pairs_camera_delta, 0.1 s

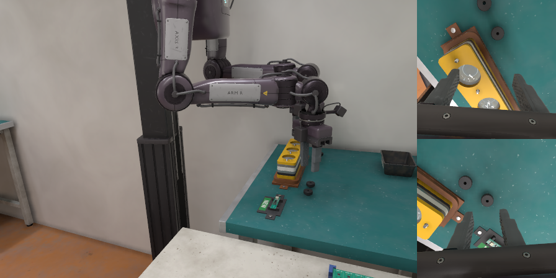R 284 71 874, 6 95 31, 35 27 -89, 36. L 337 -14 1083, 5 95 31, 53 23 -81, 74. Base. Camera 446, -5 -95 -31

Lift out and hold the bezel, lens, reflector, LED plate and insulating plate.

R: position x=-1 y=-1 z=-4 rotation rx=-0.1 ry=+0.0 rz=+0.2 | L: position x=-35 y=+13 z=-28 rotation rx=-0.9 ry=-17.6 rz=-5.7 | base forward=+0 left=+0 turn_left=+0.0
